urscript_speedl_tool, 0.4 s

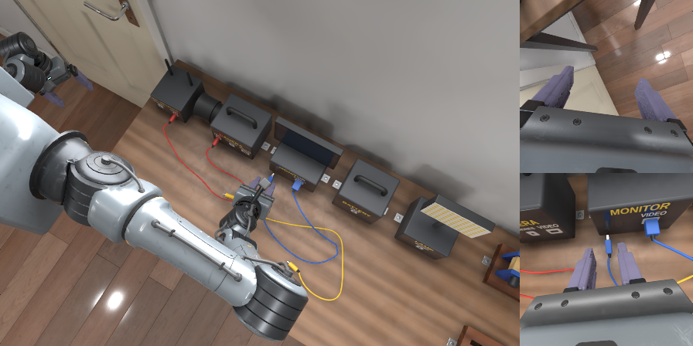R 4 1152 305, 30 71 64, 90 0 -43, 35. L -562 1153 590, 30 94 -13, -89 23 -40, 94. Base. Camera 2110, -1 96 28, 100 1 0

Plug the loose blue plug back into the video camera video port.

speedl(in_tool([0.002, 0.001, 0.069, -0.07, 0.00, 0.07]), a=5) # right
rq_move(188) # right
speedl(in_tool([0.000, 0.000, 0.000, 0.00, 0.00, 0.00]), a=5) # left
rq_move(0) # left
set_base([0.000, 0.000, 0.000])
